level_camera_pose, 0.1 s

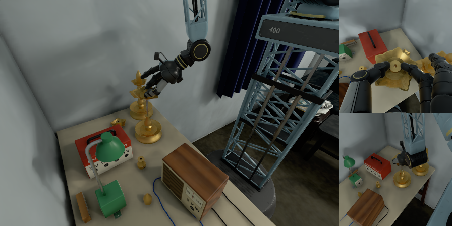R -81 373 655, -73 69 -4, -10 -5 99, 25, tips 0 -26 176, 30 94 176, 0 23 177, -30 96 176. Camera 1415, 2 61 80, 100 -4 0
R480593414427569496490495599025t500500500i500500500m500500500r500500500

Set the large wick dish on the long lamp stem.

R479594415427569496490495599010t500514495m500480493
